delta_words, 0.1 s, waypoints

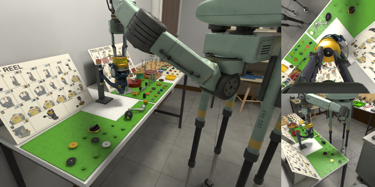R -103 145 820, 0 100 0, -95 0 -32, 32. Base. Camera 431, 0 41 91, 100 -1 0

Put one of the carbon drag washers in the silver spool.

R down 2 cw 1 open 3 B500501500
